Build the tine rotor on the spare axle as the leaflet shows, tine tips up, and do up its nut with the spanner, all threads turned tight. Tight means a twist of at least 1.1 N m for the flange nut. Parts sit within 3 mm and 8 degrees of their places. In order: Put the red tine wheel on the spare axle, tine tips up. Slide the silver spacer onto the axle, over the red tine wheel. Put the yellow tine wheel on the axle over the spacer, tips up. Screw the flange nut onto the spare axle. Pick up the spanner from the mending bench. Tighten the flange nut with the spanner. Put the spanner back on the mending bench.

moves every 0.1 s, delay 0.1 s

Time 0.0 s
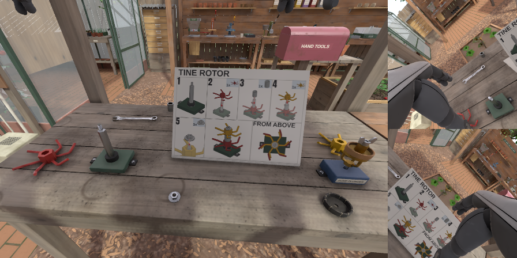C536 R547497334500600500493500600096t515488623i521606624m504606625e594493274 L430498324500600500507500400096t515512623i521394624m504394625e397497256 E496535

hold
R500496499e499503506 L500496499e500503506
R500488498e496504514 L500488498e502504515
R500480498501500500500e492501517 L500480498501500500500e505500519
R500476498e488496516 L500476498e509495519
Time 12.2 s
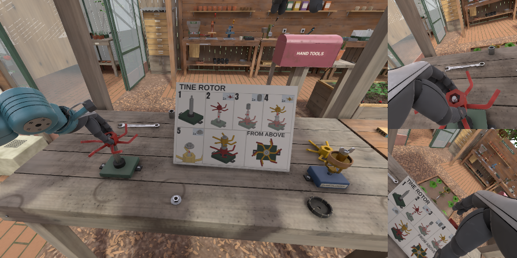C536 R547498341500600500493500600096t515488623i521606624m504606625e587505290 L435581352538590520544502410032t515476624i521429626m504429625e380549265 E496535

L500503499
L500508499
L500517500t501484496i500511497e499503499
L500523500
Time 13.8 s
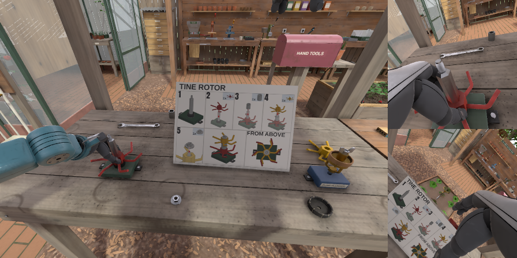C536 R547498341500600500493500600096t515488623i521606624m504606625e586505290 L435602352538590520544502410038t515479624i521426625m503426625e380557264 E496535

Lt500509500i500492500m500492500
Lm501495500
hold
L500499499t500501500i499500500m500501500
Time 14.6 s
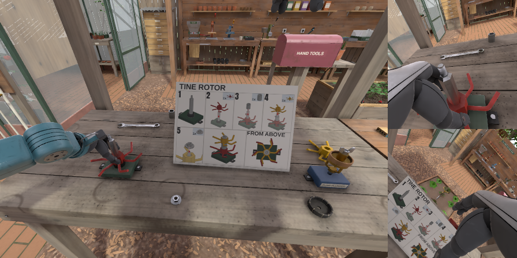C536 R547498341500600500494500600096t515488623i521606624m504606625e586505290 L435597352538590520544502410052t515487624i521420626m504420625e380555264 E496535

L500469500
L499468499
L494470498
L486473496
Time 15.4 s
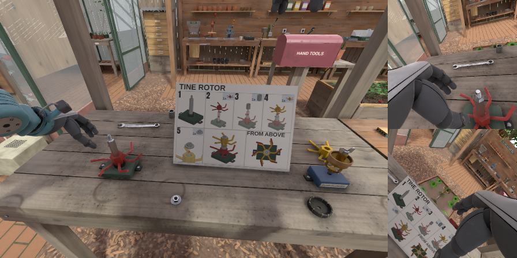C536 R547498341500600500493500600096t515488623i521606624m504606625e587505290 L419579347538590521544502410052t515487624i521420626m504420625e374548252 E496535

L444504496500499500500
L444507506
L447510518e500499500
L449512526
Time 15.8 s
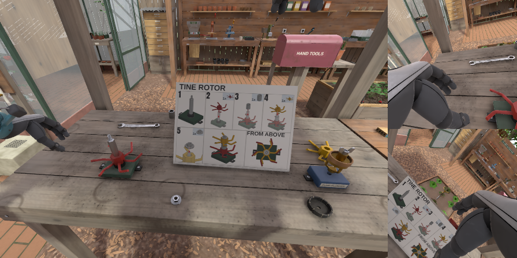C536 R547498341500600500493500600096t515488623i521606624m504606625e587505290 L395582349538590521545501411052t515487624i521420626m504420625e371548246 E496535

L453512531
L456514531
L462512528
L468510524
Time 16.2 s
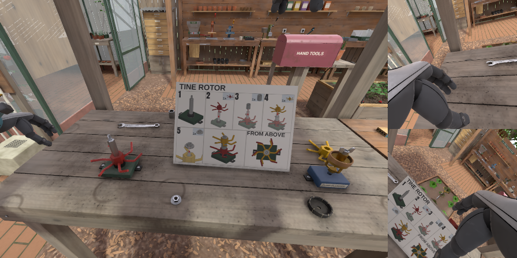C536 R547498341500600500494500600096t515488623i521606624m504606625e587505290 L377587361538590521545501411052t515487624i521420626m504420625e376550257 E496535

L478507517
L487505511
hold
hold
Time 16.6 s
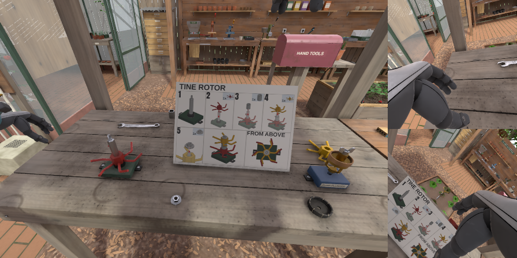C536 R547498341500600500494500600096t515488623i521606624m504606625e586505290 L370589366538590521545502411052t515487624i521420626m504420625e380551264 E496535

L500500500
hold
B501500499
B506496491
B515489477
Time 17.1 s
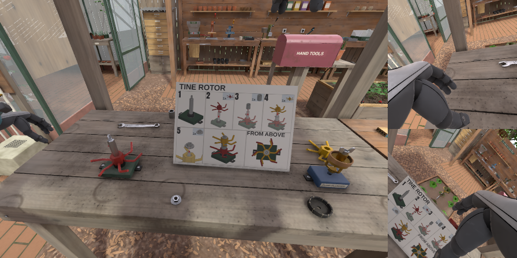C536 R547498341500600500493500600096t515488623i521606624m504606625e588505290 L370589366538590521545502411052t515487624i521420626m504420625e381551265 E496535

B525481461
B534475447
L502500502 B540470437
B543467432
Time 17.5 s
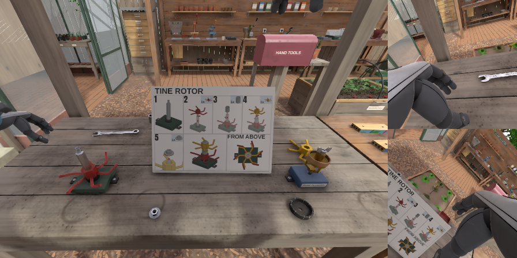C536 R547498341500600500494500600096t515488623i521606624m504606625e590505290 L370589366538590521545502411052t515487624i521420626m504420625e383551270 E496535

B543467432
B540470437
B534474446
B526480458
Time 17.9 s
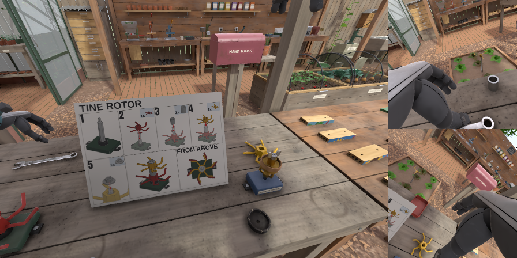C536 R547498341500600500494500600096t515488623i521606624m504606625e589505289 L370589366538590521545502411052t515487624i521420626m504420625e382551268 E496535

B517487472
hold
hold
hold
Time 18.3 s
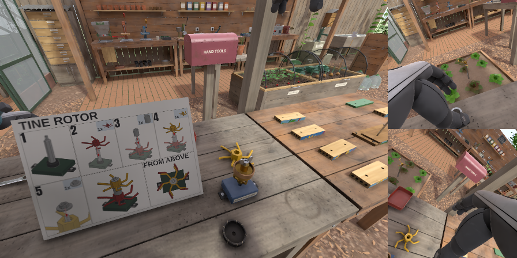C536 R547498341499600500493500600096t515488623i521606624m504606625e586505289 L370589366537590521545502411052t515487624i521420626m504420625e379551263 E496535

hold
hold
hold
hold
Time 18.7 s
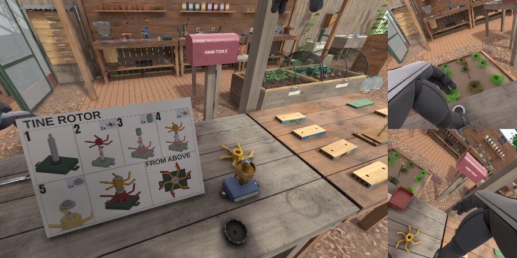C536 R547498341500600500494500600096t515488623i521606624m504606625e586505289 L370589366538590521545502411052t515487624i521420626m504420625e380551264 E496535

L501500500498500503500
L502501501496500508500
L504501501492500515500
L504503500488500520500
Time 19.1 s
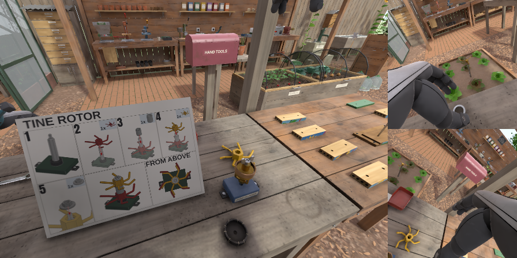C536 R547498341500600500494500600096t515488623i521606624m504606625e586505290 L370590366531594517545502411052t515487624i521420626m504420625e381549266 E496535

L505505501488499522500
L505509502489499520500
L502512501493500513500
L500513500
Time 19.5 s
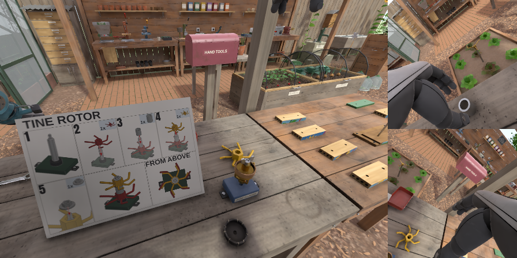C536 R547498341500600500494500600096t515488623i521606624m504606625e586505290 L371593366502600501545500411052t515487624i521420626m504420625e385547271 E496535

L500509499
hold
hold
L499504502
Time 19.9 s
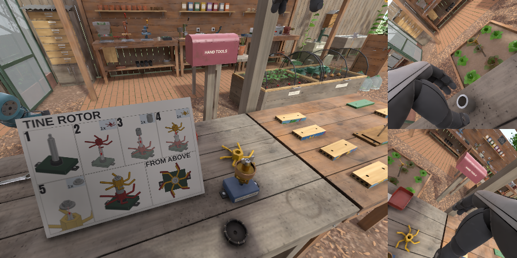C536 R547498341500600500493500600096t515488623i521606624m504606625e586505290 L371596366500600500545500411052t515487624i521420626m504420625e385548271 E496535

L497509504
L495517506
L494522508t500497500i500503500m500503500
L495523507t500495500i500505500m500505500
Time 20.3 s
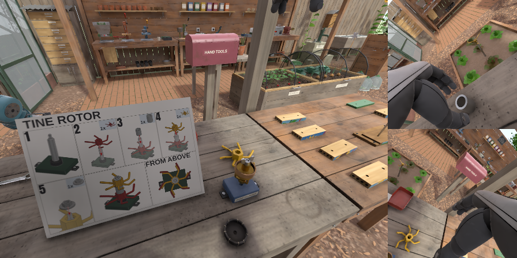C536 R547498341500600500493500600096t515488623i521606624m504606625e586505290 L369601368500600500545500411052t515487624i521420626m504420625e388551274 E496535

L497520504t500495500i500505500
L499515502t500496500m500501500
L500512500500500501500t501487498i500508499m500504499
Lt500498500i500502500m500501500
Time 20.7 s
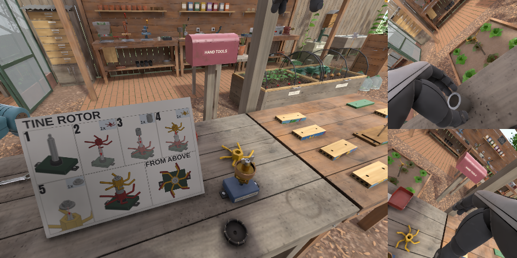C536 R547498341500600500493500600096t515488623i521606624m504606625e587505290 L368608369500600500545500411041t515481624i521425626m504424625e390554276 E496535

L499502500t500502500i500498500
hold
Li500498500
Lt500498500i500503500m500503500
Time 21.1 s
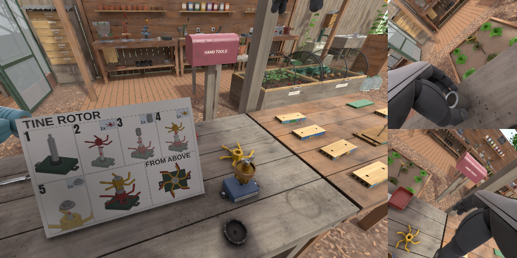C536 R547498341500600500493500600096t515488623i521606624m504606625e586505290 L368609369500600500545500411040t515480624i521425625m504426625e390554276 E496535

Lt500496500i500505500m500505500
Lt500496500i500505500
Lt500496500i500505500m500505500
Lt500497500i500505500m500504500
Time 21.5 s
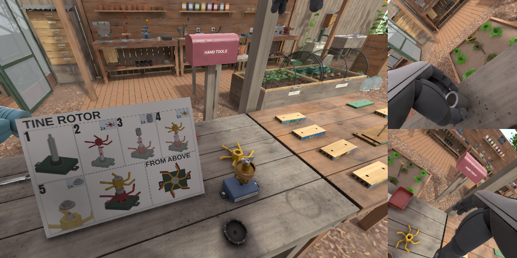C536 R547498341500600500493500600096t515488623i521606624m504606625e586505290 L368609369500600500545500411031t515477624i521430625m504430625e390554276 E496535

Lt500497500i500503500
Lt500496499i500503499
Lt501484496i499510497m501505498
L500499500t502475492i499516495m501508497
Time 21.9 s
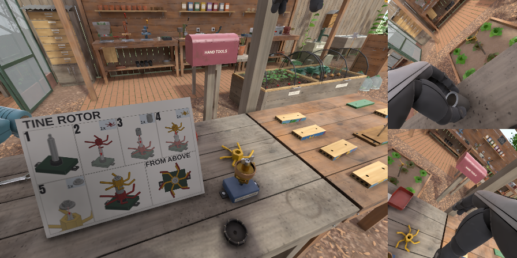C536 R547498341500600500493500600096t515488623i521606624m504606625e586505290 L368609369500600500545500411025t515474624i521434625m504433625e390554276 E496535

L500494500
L500487499t502478493m500509497
L500479496500499500500t501485496i499510497m500507498
L501471492500498500500t501489497i499507498m500506498e489484490
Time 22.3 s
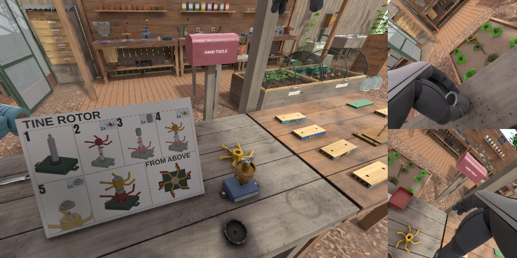C536 R547498341500600500493500600096t515488623i521606624m504606625e586505289 L368605368500600500545500411023t515473624i521435625m504433625e389552275 E496535

L501461485500497500500e483479483
L500453478500496500500
L500448473500495499500
L501446469500494499500
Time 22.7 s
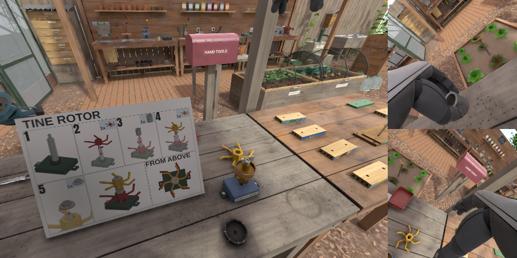C536 R547498341500600500494500600096t515488623i521606624m504606625e586505289 L368586360500600500550500414024t516473624i521435625m504434625e381544266 E496535

L501449462500493500500
L501456456499493500500
L500466448499494500500
L500476442499494500500
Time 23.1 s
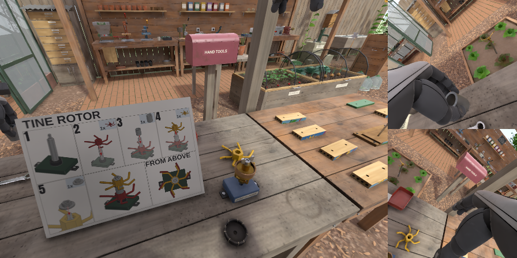C536 R547498341500600500493500600096t515488623i521606624m504606625e586505289 L369568342499600500558501419024t516473624i521435625m504434625e374539252 E496535

L501487438499493499500
L501494437499493499500
L501499437499494499500
L501500436499495500500
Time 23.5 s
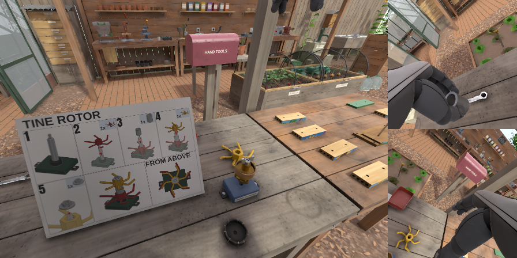C536 R547498341500600500493500600096t515488623i521606624m504606625e586505289 L369564316500600501566501425024t516473624i521435625m504434625e368542230 E496535

L501500436499494500500
L501500436499494499500e502512447
L501500437499494499500e506515448
L501500439499495499500e510517450
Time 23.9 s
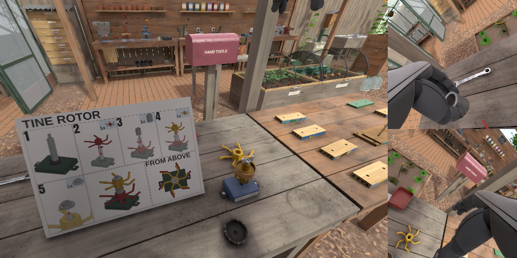C536 R547497341500600500494500600096t515488623i521606624m504606625e586504289 L370564289500600500572501431024t516473624i521435625m504434625e369546207 E496535

L501501447499495500500e512515456
L501504457499496500500e512516465
L500508475t500488497e509512477
L500511491e506505487
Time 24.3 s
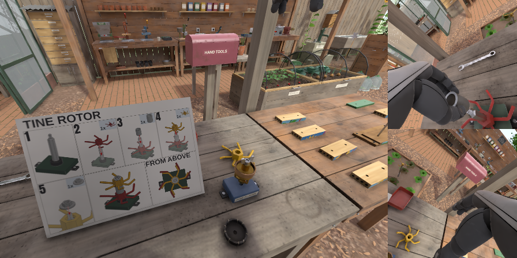C536 R547498341500600500493500600096t515488623i521606624m504606625e586505290 L370566271500600500576501435024t516473624i521435625m504434625e374553192 E496535

L500508499
hold
L500500501
L500500500
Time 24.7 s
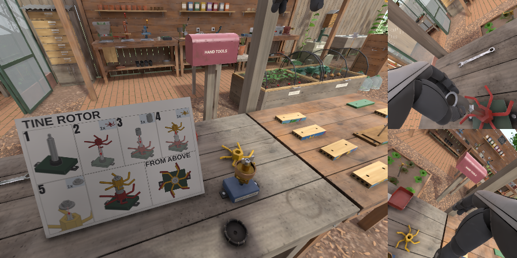C536 R547498341500600500494500600096t515488623i521606624m504606625e586505289 L370568271500600500576500435024t515473624i521435625m504434625e374553191 E496535

hold
L499503501500500501500
L499508503500500502500
L499513503
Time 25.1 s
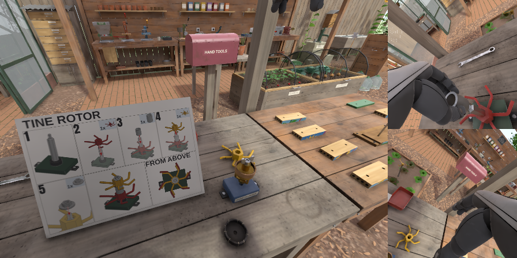C536 R547498341500600500493500600096t515488623i521606624m504606625e586505289 L370570271498600500576501435024t515473624i521435625m504434625e375553190 E496535

L500517501
L500519500
L500520500
L500524500e505504490
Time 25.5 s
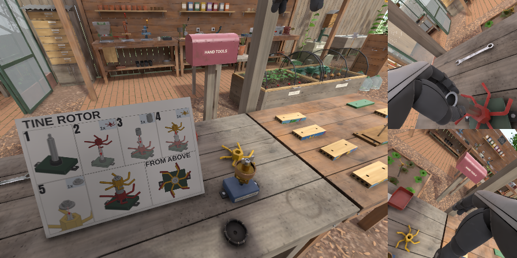C536 R547498341500600500493500600096t515488623i521606624m504606625e586505290 L370578272498600500576501435024t515473624i521435625m504434625e376553187 E496535

L500528500e505506491
L500527500
L500523500
L500518500
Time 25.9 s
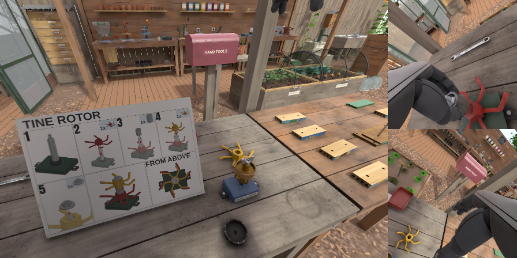C536 R547498341500600500493500600096t515488623i521606624m504606625e586505290 L370589272498600500576501435024t515473624i521435625m504434625e378555184 E496535

L500513500t499491498i500505499m501504499
L500508500t500497500i500502500m500501500
L500504500t500501500i500499500m500499500
L500502500i500499500m500499500
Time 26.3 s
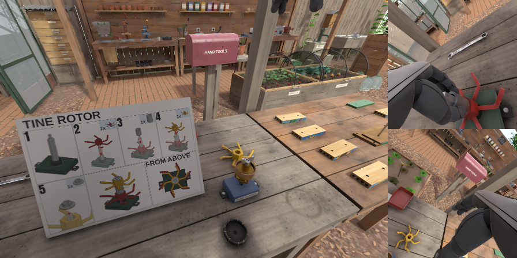C536 R547498341500600500493500600096t515488623i521606624m504606625e586505290 L370593272498600500576502435026t515475624i521435625m504433625e379555183 E496535

Lt501501500i500498500m500498500
Lt500502500i500497500m500498500
Lt500506500i500494500m500494500
Lt500509500i500490500m500490500
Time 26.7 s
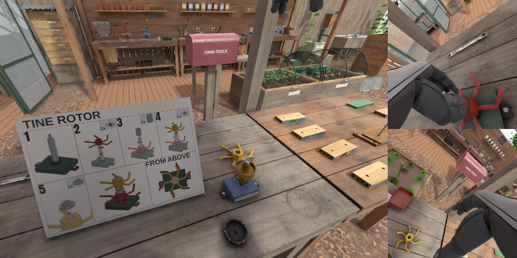C536 R547498341500600500493500600096t515488623i521606624m504606625e586505290 L370593272498600500576501435032t515477624i521431625m504429625e379555183 E496535

Li500491500
hold
Lt500502500
R500501500t500502501i500498501m500497500 L500499500i500499500
R500505501500499501500t500508501i500492501m500492500 L500494500
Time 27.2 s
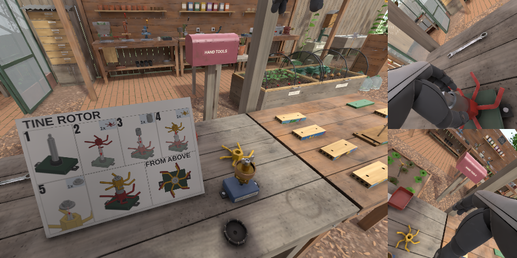C536 R547498341500600500493500600096t515488623i521606624m504606625e587505290 L370593272498600500576501435048t515485624i521422625m504421625e379555183 E496535

R501512503500498502500t500511501i500489501m500488500e510506501 L501487500
R501524506499497503500t500512500i500488500m500488500e519511499 L501477501
R501536508499495505500t500512500i500489500m500488500e527519499 L502470502500501501500
R502547511499493506500i500494500m500493500e530532502 L507468507500505500500
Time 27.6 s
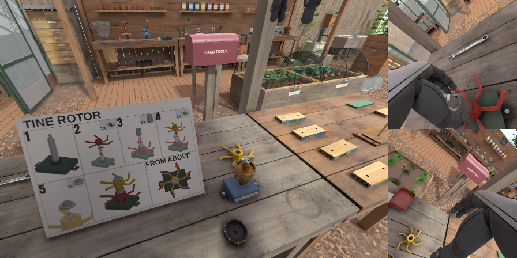C536 R547505343497600499490500599076t515501624i521592625m504593625e594510290 L370586272498600500576502434049t515485624i521422625m504421625e377554185 E496535

R502555513498492508500t500511500i500494500m500496500e529538503 L514469513500509500500
R502559514498492508500t500503500i500499500m500498500 L524472522500515500500
R502559514498492508500t500502500i500499500 L533474529500520499500
R502559514498492508500t501515498i500490499m500493499 L542475530500522499500e485489541
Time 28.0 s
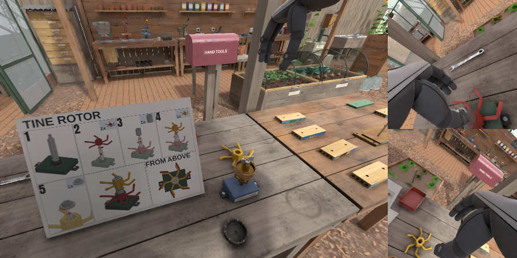C536 R547528348487599496479501598061t515510624i521586626m504587625e605527290 L377574279498600500564502423049t515485624i521422625m504421625e372551196 E496535

R502559514498492508500t500501500i500498500m500498500 L548476528500521499500e487488545
R502560514498492508500t500504500i500496500m500497500 L552477525500520499500
R502559514498491508500t499493500i500503500m500500501 L553478522499519499500
R502559514497491508500t500495500 L552477521500519499500
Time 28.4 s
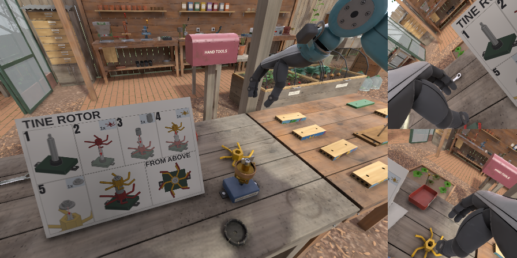C536 R547553353476597491467501594051t515516624i521581625m504583625e612543288 L398563290499600500537501407049t515485624i521422625m504421625e368544216 E496535

R502559515497492508500 L550476521500518499500
R501559515497492508500 L544479518500515499500
R501557514497492507500 L537484514500513499500
R501550511498494505500 L525489509500509499500e505487520
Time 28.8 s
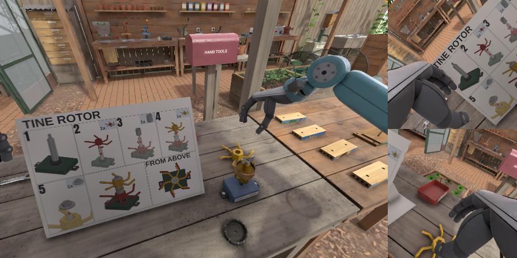C536 R548578359467593483455501589057t515511624i521583625m504583626e611557288 L418554298500600500514500401049t515485624i521422625m504421625e369536235 E496535

R501541507499496504500 L515494505500505499500
R500529503 L507497502500502500500
R500518501 L502499501500501500500
R500508501500500500500 L499500500
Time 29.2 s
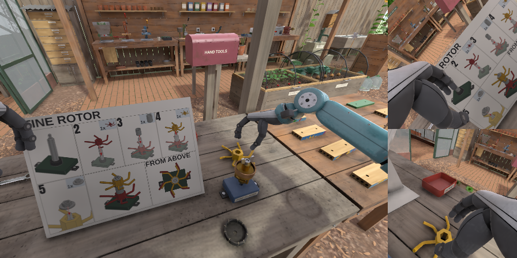C536 R548594362463591479450500587057t515511624i521583625m504583626e609563288 L424552301500600500507500400049t515485624i521422625m504421625e370534239 E496535

R500502500
hold
hold
R499505502
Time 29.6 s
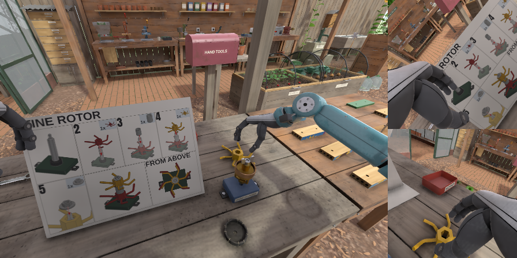C536 R548595362463591479450500587057t515511624i521583625m504583626e609564288 L424552300500600500507500400049t515485624i521422625m504421625e370534238 E496535

R497511504
R494519506500499500500
R493525507t500504500i500497500m500497499
R494525506t500505500i500495500m500495499
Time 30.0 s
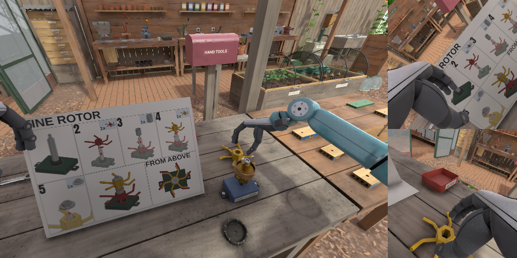C536 R546602364463591479450500586055t515512624i521582625m504582626e606567289 L424552300500600500507500400049t515485624i521422625m504421625e370534238 E496535

R496522504500500499500t500502500i500499500m500499499
R499516502t500510500i500494500m500497500
R500512501500500500500t500501500i500498500
R500507500t500507500i500495500m500497500
